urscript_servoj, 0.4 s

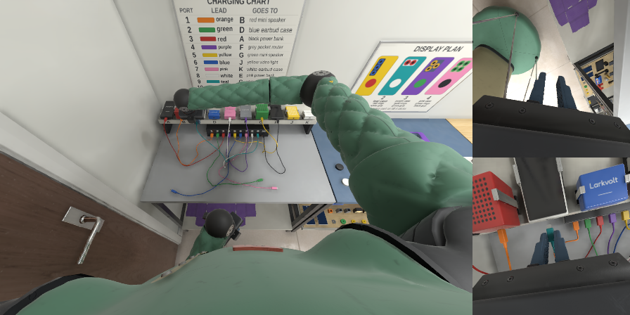R joints 77 17 -96 92 53 -80 90, 821 87 944, 39 -6 -92, -16 -99 0, 12. L joints -22 10 -41 138 1 -104 80, 277 -30 812, 4 -23 -97, 63 -75 21, 21. Torso joints 801. Base. Head -9 54. Camera 131 -12 1550, 57 -10 -82, -16 -99 0
servoj([1.3449, 0.3040, -1.6785, 1.6106, 0.9236, -1.3915, 1.5757]) # right
rq_move(228) # right
servoj([-0.3823, 0.1733, -0.7137, 2.4026, 0.0198, -1.8120, 1.4046]) # left
rq_move(206) # left
set_torso([0.801])
set_base([0.000, 0.000, 0.0000])
set_head([-0.1636, 0.9476])

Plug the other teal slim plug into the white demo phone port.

servoj([1.3457, 0.3065, -1.6765, 1.6072, 0.9255, -1.3897, 1.5702]) # right
rq_move(255) # right
set_base([0.000, 0.000, 0.0001])
